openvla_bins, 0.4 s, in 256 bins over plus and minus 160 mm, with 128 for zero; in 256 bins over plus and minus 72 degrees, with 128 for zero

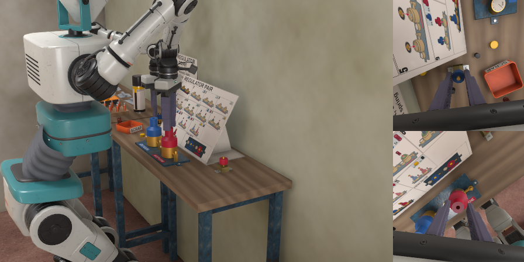R -92 -20 1651, 0 95 32, -31 31 -90, 38. L -151 -67 1978, 1 95 32, -88 16 -45, 27. Base. Camera 629, 0 -95 -32

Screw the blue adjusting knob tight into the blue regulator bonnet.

159 125 108 128 74 110 84 130 77 96 128 135 131 41 128 128 128
